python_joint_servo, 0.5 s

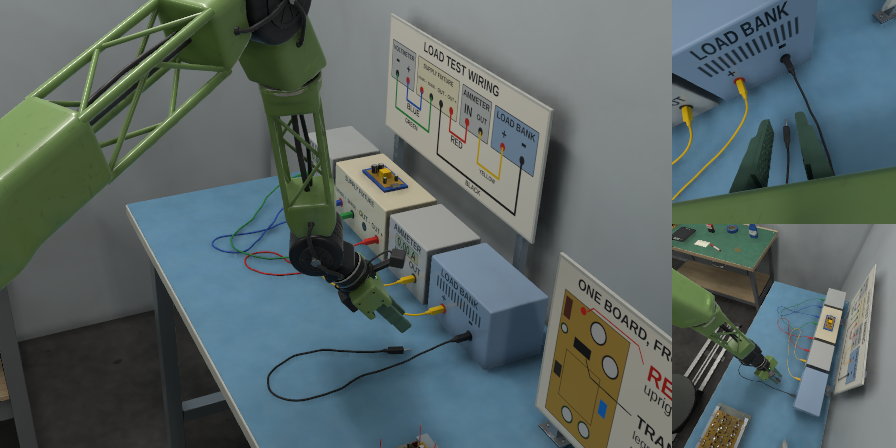R joints 5 67 101 55 -32 164, 960 -191 72, 44 -48 -76, -74 -68 0, 29. Torso joints 883. Base. Camera -228 -719 1015, 75 42 -50, 50 -87 2
arm.servo_j([0.096, 1.162, 1.758, 0.960, -0.555, 2.862])
arm.gripper.move(0.029)
torso.move(0.883)
base.move(0.000, 0.000, 0.000)

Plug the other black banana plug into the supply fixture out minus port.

arm.servo_j([0.028, 1.178, 1.778, 1.123, -0.621, 2.882])
